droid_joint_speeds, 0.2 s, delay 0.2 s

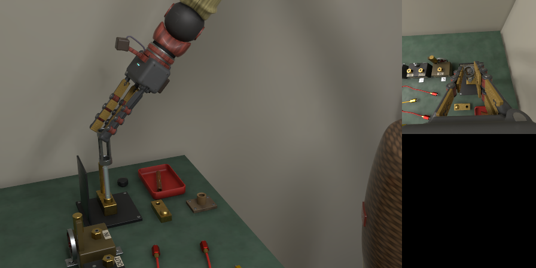R joints 4 29 17 98 85 24 64, 756 60 212, 53 37 -76, 57 -82 -1, 27. Torso joints 307. Camera 369 988 654, 18 -89 -42, -98 -20 1

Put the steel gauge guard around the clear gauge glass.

[0.00, 0.06, 0.17, -0.11, 0.28, -0.01, -0.31, 0.84, 0.000]
